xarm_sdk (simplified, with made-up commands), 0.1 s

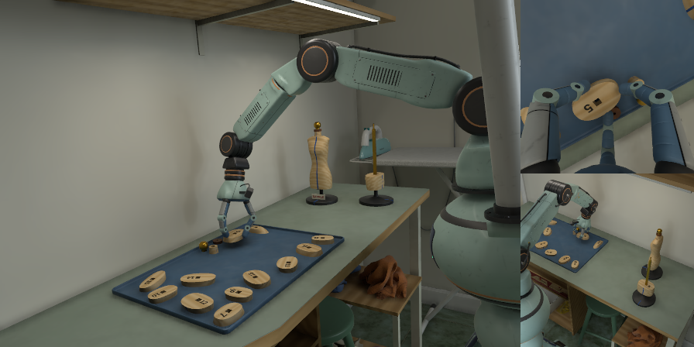R 603 120 45, -4 28 -96, 80 59 13, 52, tips 0 -36 147, 24 14 145, -32 20 147. Base. Camera -131 950 419, 58 -79 -19, -81 -58 -9
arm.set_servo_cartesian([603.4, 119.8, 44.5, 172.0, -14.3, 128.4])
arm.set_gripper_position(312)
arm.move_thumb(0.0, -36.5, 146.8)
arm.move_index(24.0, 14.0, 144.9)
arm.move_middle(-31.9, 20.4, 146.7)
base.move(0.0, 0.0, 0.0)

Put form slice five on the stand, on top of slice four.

arm.set_servo_cartesian([603.0, 84.0, 70.8, 172.0, -14.3, 126.8])
arm.set_gripper_position(222)
arm.move_thumb(0.0, -30.0, 145.6)
arm.move_index(23.9, 13.9, 144.9)
arm.move_middle(-25.2, 12.8, 144.9)
base.move(0.1, -0.1, 0.0)
